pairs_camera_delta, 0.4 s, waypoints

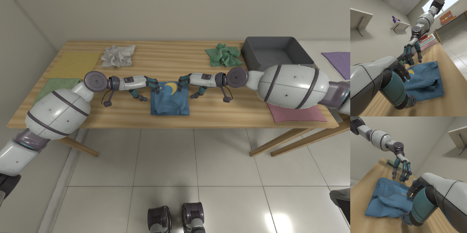R 64 -129 698, -41 31 86, -84 -50 -22, 56, tips 21 20 153, 30 96 154, 6 96 154. L -130 -115 693, 40 31 87, -83 53 19, 56, tips 21 -20 153, 30 -96 155, 6 -96 155. Base. Head -6 60. Camera 1383, 0 -50 -86

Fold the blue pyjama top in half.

R: position x=-3 y=+14 z=+24 rotation rx=+0.3 ry=-0.2 rz=+0.1 grip=+1 thumb thumb_x=+0 thumb_y=+0 thumb_z=+0 index index_x=+0 index_y=+0 index_z=+0 | L: position x=+2 y=+14 z=+23 rotation rx=+0.1 ry=+0.0 rz=-0.4 grip=+1 thumb thumb_x=+0 thumb_y=+0 thumb_z=+0 index index_x=+0 index_y=+0 index_z=+0 middle middle_x=+0 middle_y=+0 middle_z=+0 | base forward=+0 left=+0 turn_left=+0.0
